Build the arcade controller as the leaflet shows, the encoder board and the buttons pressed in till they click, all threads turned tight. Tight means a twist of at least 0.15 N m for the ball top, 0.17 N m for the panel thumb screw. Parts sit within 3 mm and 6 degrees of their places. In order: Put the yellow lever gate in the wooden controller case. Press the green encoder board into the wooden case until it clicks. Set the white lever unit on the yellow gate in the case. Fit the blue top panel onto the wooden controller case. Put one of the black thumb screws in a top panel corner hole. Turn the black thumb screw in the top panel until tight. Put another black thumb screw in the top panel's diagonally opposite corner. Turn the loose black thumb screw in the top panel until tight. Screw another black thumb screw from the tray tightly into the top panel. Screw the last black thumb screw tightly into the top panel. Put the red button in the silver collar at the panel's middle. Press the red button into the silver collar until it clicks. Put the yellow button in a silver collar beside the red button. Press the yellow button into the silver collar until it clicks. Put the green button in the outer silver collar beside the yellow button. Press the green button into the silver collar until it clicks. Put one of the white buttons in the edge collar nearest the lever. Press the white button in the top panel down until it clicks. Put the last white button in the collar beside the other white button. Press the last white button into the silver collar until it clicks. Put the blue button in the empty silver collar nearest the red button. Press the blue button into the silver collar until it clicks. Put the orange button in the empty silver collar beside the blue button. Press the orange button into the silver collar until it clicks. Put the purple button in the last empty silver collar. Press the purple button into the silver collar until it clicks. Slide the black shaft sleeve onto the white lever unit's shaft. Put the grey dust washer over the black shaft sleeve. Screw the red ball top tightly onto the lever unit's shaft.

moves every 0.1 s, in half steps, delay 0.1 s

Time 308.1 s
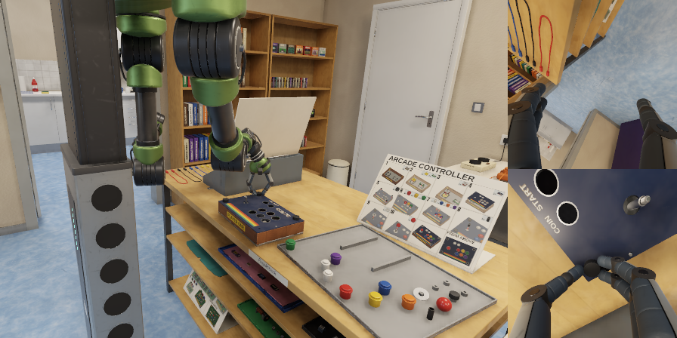C517 R515625569498600499402498482019t500479644i512516646m488515646e490562482 L384608600483583552451539422126t500575645i512426647m488426647e421585506

R501498498504346498500
R500498500504354498500t500499502m500501501
R503496499506394499500t500500501i500498500m500499500
R502496501506446499500t500510497i500491497m500491497
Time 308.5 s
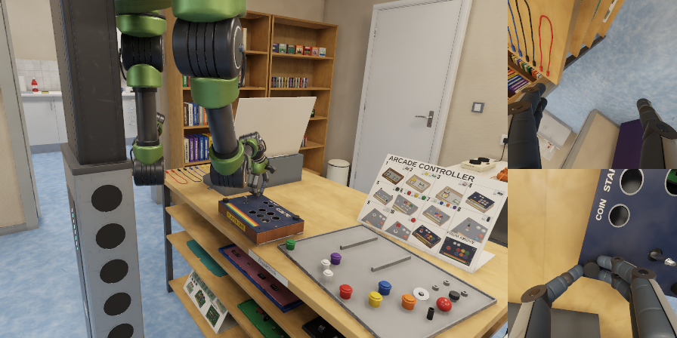C517 R515625569500600498447498415019t500479644i512516646m488515646e491571471 L384608600483583552451539422126t500575645i512426647m488426647e421585506

R503498499503520499500t500520491i500483493m500483493
R501498498500580500500t500521490i500482492m500482492
R501498498500622500500t500518492i500483493m500483493
R501496498501644498500
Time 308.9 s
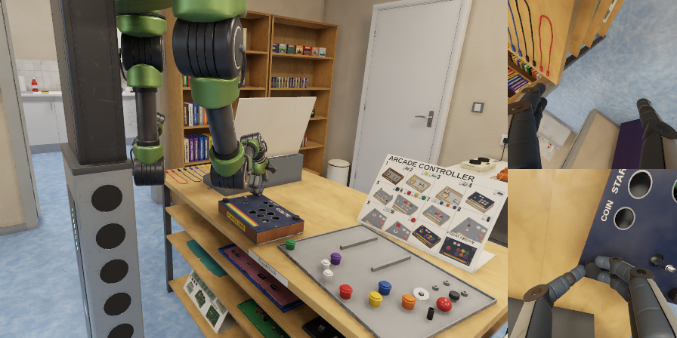C517 R515625569499600499439498421013t500483643i512512645m488513645e492571469 L384608600483583552451539422126t500575645i512426647m488426647e421585506

R502496497502652497500t500517493i500485494
R502496497502654497500m500485494
R502496497499654497500
R502496497499650497500t500514495i500487495m500487495
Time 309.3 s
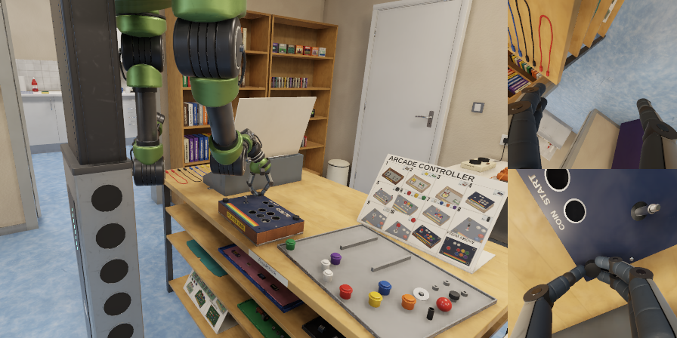C517 R515625569499600500400499492013t500483643i512512645m488513645e490564480 L384608600483583552451539422126t500575645i512426647m488426647e421585506

R500496496498614496500t500506498i500495498m500494498
R502496497499562497500t500499500i500501500m500501500
R502496497498486499500t500498500i500502500m500502500
R502498497500420500500t500498500
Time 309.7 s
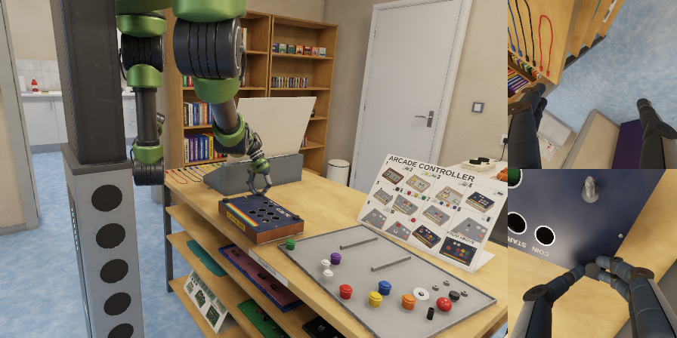C517 R515625569500600500412500548016t500481644i512514646m488514646e491552492 L384608600483583552451539422126t500575645i512426647m488426647e421585506

R499498497500376500500
R499498497500356500500
R499498497500348500500t500501500
R501498498501346498500t500503500
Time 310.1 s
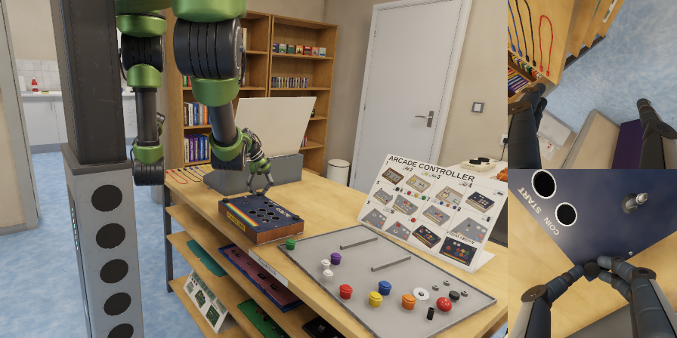C517 R515625569499600499401499486018t500480644i512515646m488515646e489562483 L384608600483583552451539422126t500575645i512426647m488426647e421585506

R501498498503346499500
R500498500504350500500t500496502i500500501m500502501
R500496500506386499500t500503499i500497499m500497499
Rt500513495i500490496m500489496
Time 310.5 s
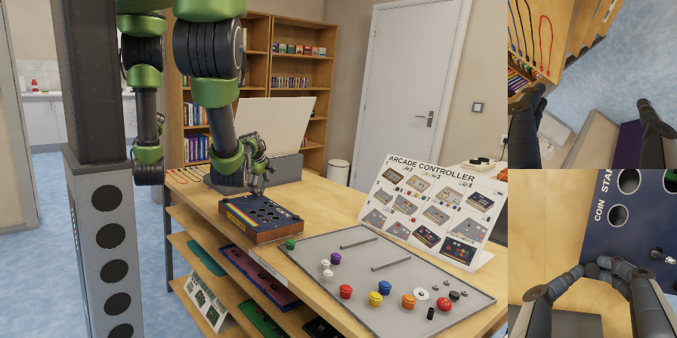C517 R515625569500600498445498416019t500479645i512515646m488516646e491571471 L384608600483583552451539422126t500575645i512426647m488426647e421585506

R500498500504506500500t500522490i500482492m500482492
R499498497502570501500t500520491m500482493
R499498497502618501500
R499498497500642500500t500516494i500487495m500485494
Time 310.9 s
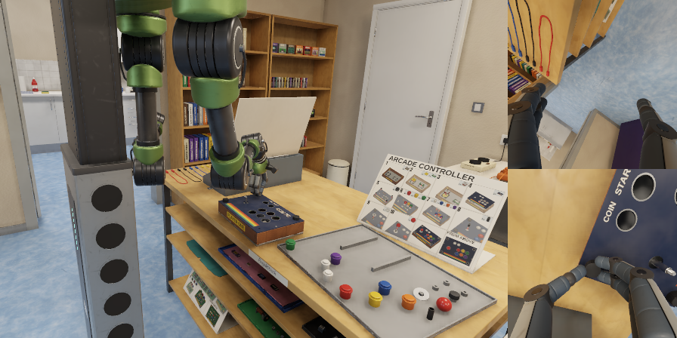C517 R515625569500600499442499418012t500483643i512512645m488513645e492572469 L384608600483583552451539422126t500575645i512426647m488426647e421585506

R499496497501652498500t500517493i500487495m500485494
R499496497499654497500t500518492i500486494m500484493
R499496497499656497500t500517493m500485494
R499496497499654497500t500516493i500488495m500486494
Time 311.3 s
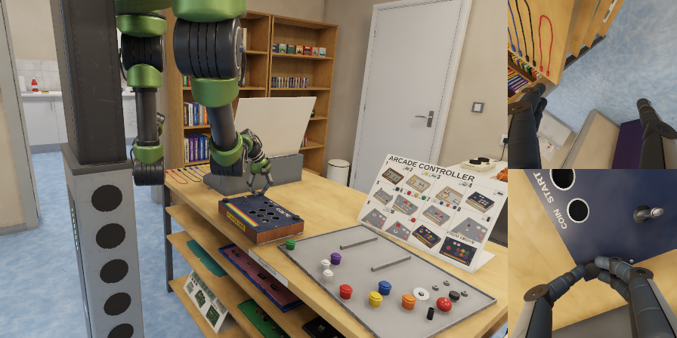C517 R515625569498600500401498487013t500483643i512512645m488513645e490565479 L384608600483583552451539422126t500575645i512426647m488426647e421585506

R500496496499624497500t500508497i500494498m500493498
Rt500499500i500500501m500501500
R502496497498504499500t500499500i500501500m500502500
R501498498498434499500t500498500i500502500m500502500
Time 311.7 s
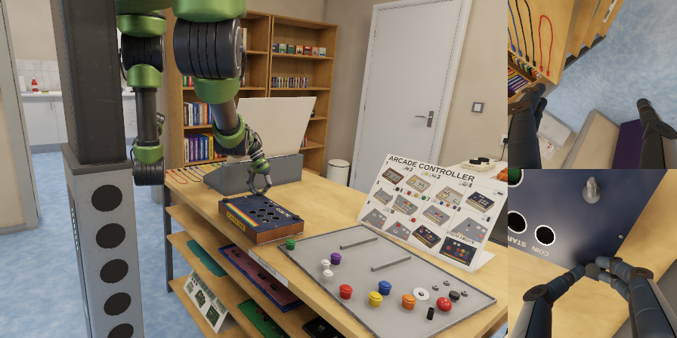C517 R515625569500600501412499547015t500481644i512513646m488515646e491553492 L384608600483583552451539422126t500575645i512426647m488426647e421585506

R501498498500384500500
R499498497501358498500i500500499
R500498496501350498500i500500499
R500498496501348498500
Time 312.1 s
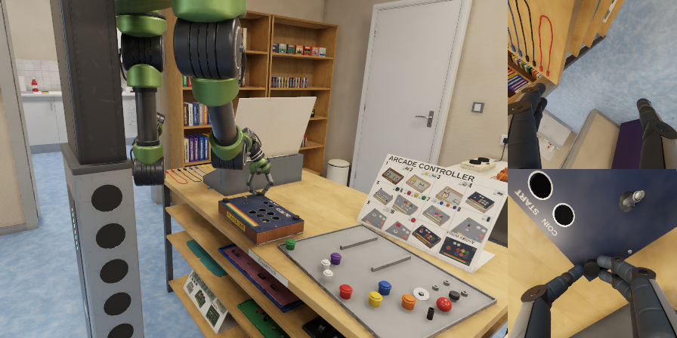C517 R515625569499600500401499489019t500479644i512515645m488516646e490561483 L384608600483583552451539422126t500575645i512426647m488426647e421585506

R501498498501348498500
R500498500503350499500
R500496500506378499500t500500501i500501501m500499500
R501496498506424499500t500510497i500493498m500491497
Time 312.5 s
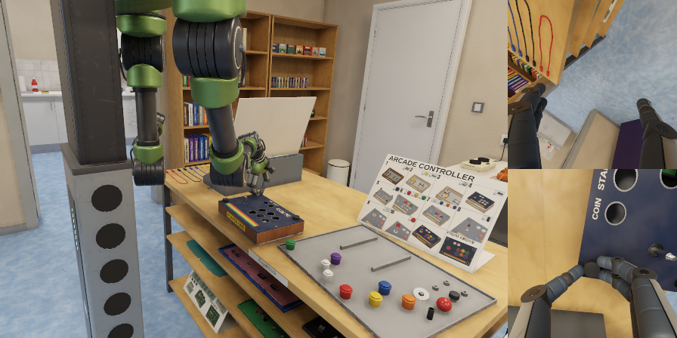C517 R515625569499600498442498419019t500479644i512515645m488516646e491570471 L384608600483583552451539422126t500575645i512426647m488426647e421585506

R501498498503492499500t500518493i500486495m500484494
R500500496500558500500t500518492i500485494m500485494
R500498496500610500500t500516494i500486495
R500498496500638500500t500516494i500486495m500486495
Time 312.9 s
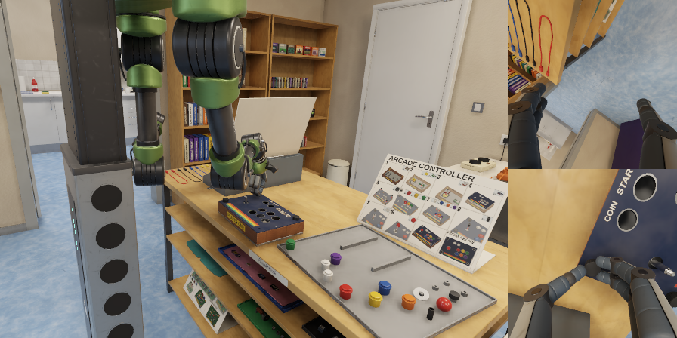C517 R515625569500600499445499416013t500483643i512513645m488512645e492572469 L384608600483583552451539422126t500575645i512426647m488426647e421585506

R500498496501650498500t500519492i500485494m500485494
R500498496501654498500
R500498496499654497500
R500498496499654497500t500518492i500486494
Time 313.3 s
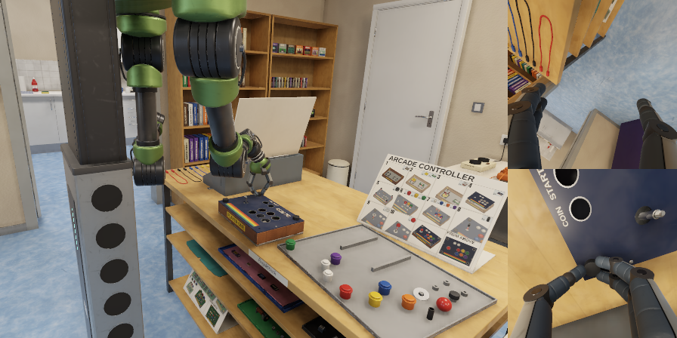C517 R515625569499600500401499483013t500482643i512513645m488512645e490566478 L384608600483583552451539422126t500575645i512426647m488426647e421585506

R502498494497632498500t500510496i500492497m500492497
R502498494497586498500t500501500i500499500m500499500
R502498494498518499500t500499500i500501500m500501500
R500498496500444500500t500498500i500502500m500502500
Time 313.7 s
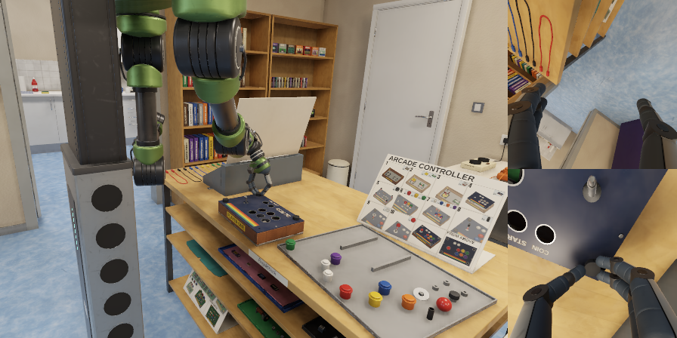C517 R515625569500600500411500545014t500482643i512514645m488513646e491552492 L384608600483583552451539422126t500575645i512426647m488426647e421585506

R500498496500390500500
R499498497500360500500
R499498497501348498500
R499498497501346498500
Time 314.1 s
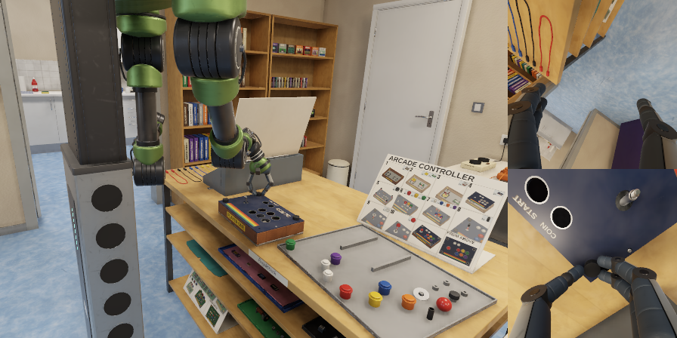C517 R515625569499600499400498494018t500480643i512515645m488515646e490561484 L384608600483583552451539422126t500575645i512426647m488426647e421585506

R500496500504346498500
R500496500504348498500
R502496501506368499500t500498502i500501501m500501501
R502496501506414499500t500508498i500494498m500494498
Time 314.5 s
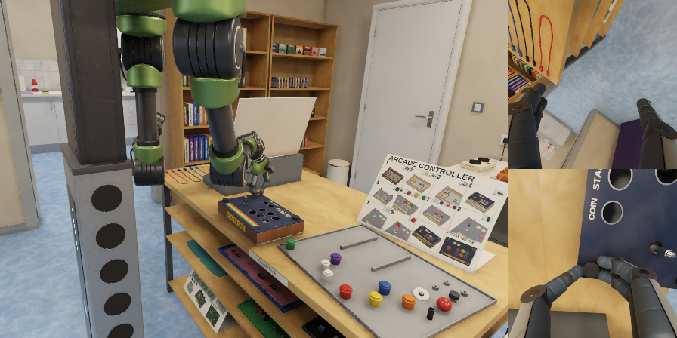C517 R515625569500600498439498421019t500479644i512515645m488515646e491570472 L384608600483583552451539422126t500575645i512426647m488426647e421585506

R502496501504476500500t500517494i500487495m500486495
R499498497502546501500t500522490i500482492m500482492
R499498497500600500500t500519491i500483493
R499498497500634500500t500519492m500483493
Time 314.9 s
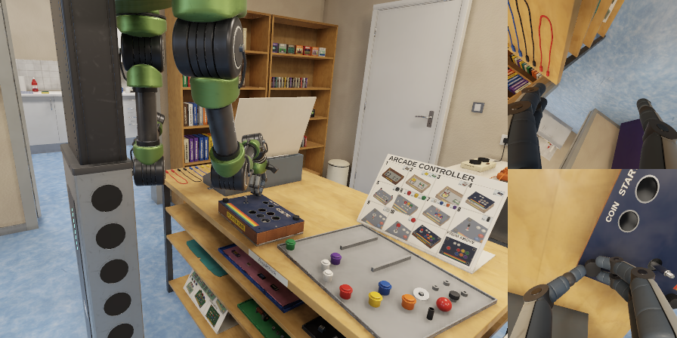C517 R515625569499600499448499415013t500482643i512513645m488512645e492572469 L384608600483583552451539422126t500575645i512426647m488426647e421585506

R499496497501648498500
R500496496501654498500
R500496496499656497500i500485494
R500496496499656497500
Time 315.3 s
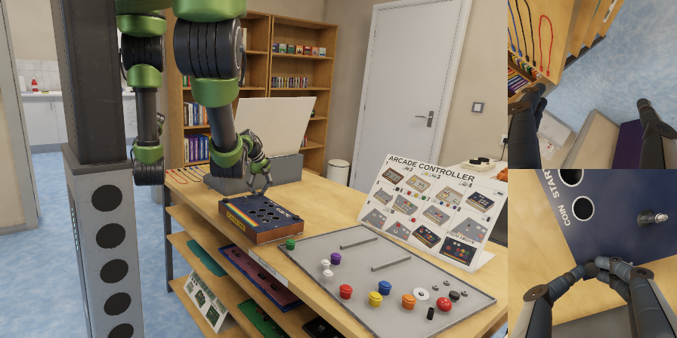C517 R515625569498600500405498468012t500482643i512512645m488512645e490566477 L384608600483583552451539422126t500575645i512426647m488426647e421585506

R500496496498642496500
R502496494498598496500
hold
R500496493498520499500
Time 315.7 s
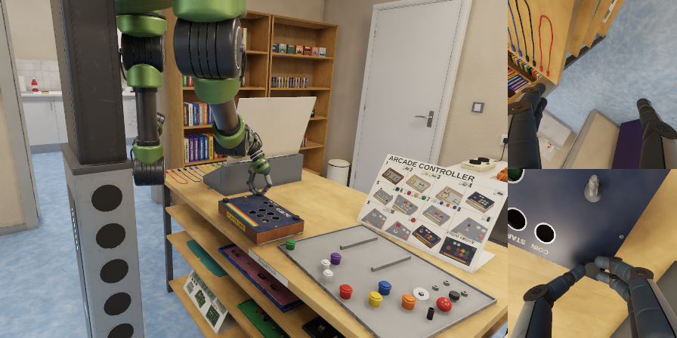C517 R515625569500600501411499546012t500482643i512512645m488512645e491553492 L384608600483583552451539422126t500575645i512426647m488426647e421585506

hold
hold
R499496494498500499500t500517492i500486494m500485493
R499496494500492500500t500508497i500494497m500493497
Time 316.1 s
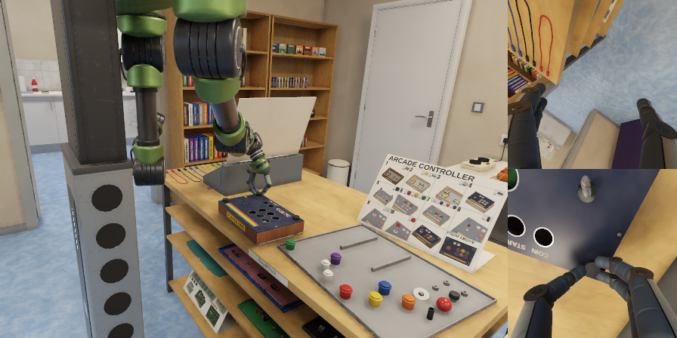C517 R515625569500600500414500550012t500483643i512512645m488512645e491551493 L384608600483583552451539422126t500575645i512426647m488426647e421585506

R499496494500462500500t500499500i500501500m500501500
R500496496500426500500t500498500i500502500m500502500
R500498496500400500500t500498500i500502500m500502500
R500498496501392498500t500500501i500499500m500499500
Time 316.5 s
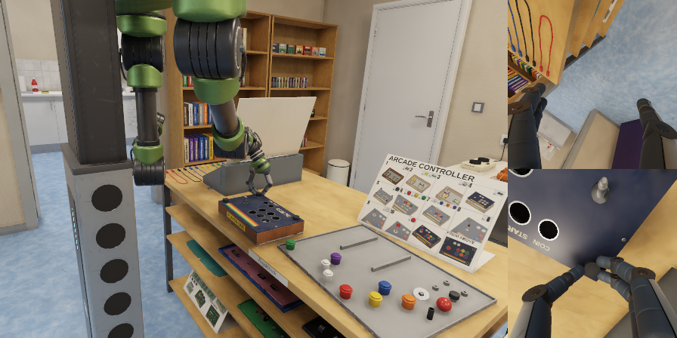C517 R515625569499600500404499529017t500480644i512515645m488514646e490555490 L384608600483583552451539422126t500575645i512426647m488426647e421585506

R500498496501420498500t500510497i500492497m500491497
Rt500519493i500485495m500484494
R501498498t500521491i500484494m500482493
R501498498501500498500i500485494
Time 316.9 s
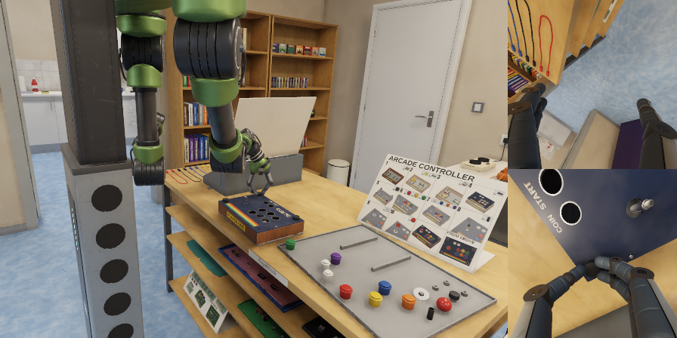C517 R515625569500600500401500487013t500482643i512512645m488513645e489563481 L384608600483583552451539422126t500575645i512426647m488426647e421585506

R499498497501514498500t500520491
R499498497501526498500m500482492
R499498497500538500500
R500498496500544500500
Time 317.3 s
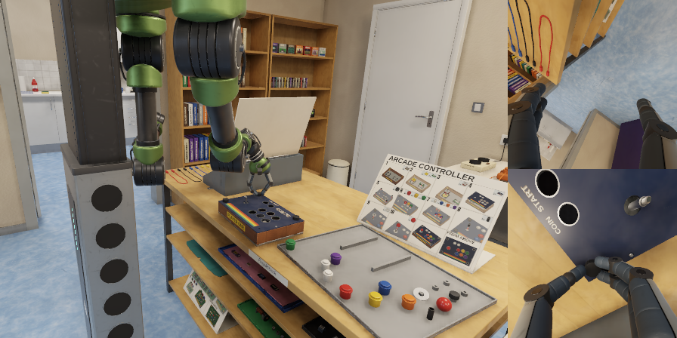C517 R515625569500600500400500495012t500483643i512512645m488513646e489563482 L384608600483583552451539422126t500575645i512426647m488426647e421585506

R500498496500548500500
R500498496500550500500
R500498496500550500500
R500498496500552500500
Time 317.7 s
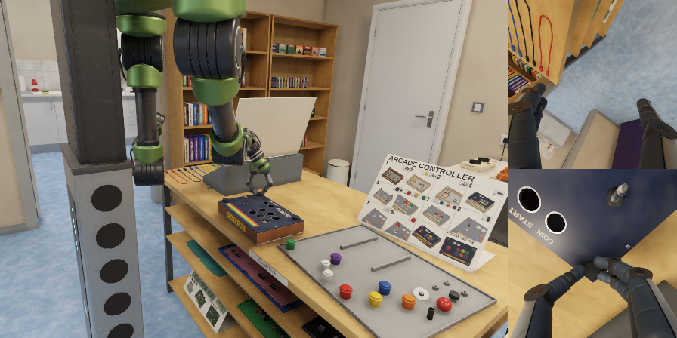C517 R515625569500600500402500521012t500483643i512511645m488513646e490559486 L384608600483583552451539422126t500575645i512426647m488426647e421585506

R500498496500550500500
R501496498500548500500
R501496498498534499500t500520491i500488495m500479491
hold
